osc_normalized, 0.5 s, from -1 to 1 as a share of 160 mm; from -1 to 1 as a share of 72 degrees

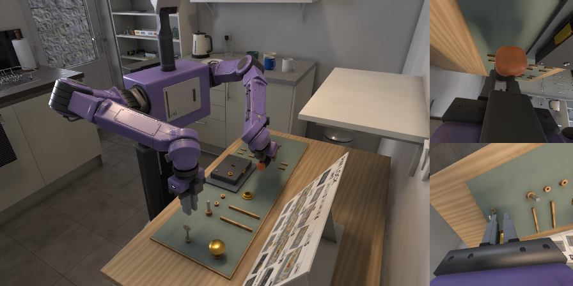R 512 -335 117, 0 0 -100, -1 100 0, 13. L 519 77 95, -10 66 -74, -99 -14 1, 26. Base. Camera 983 -720 679, -59 63 -50, 74 67 -3

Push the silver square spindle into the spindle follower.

[0.000, 0.000, 0.000, 0.000, 0.000, 0.000, 0.72, 0.034, -0.104, -0.304, 0.006, 0.001, 0.005, 0.98, 0.000, 0.000, 0.000]
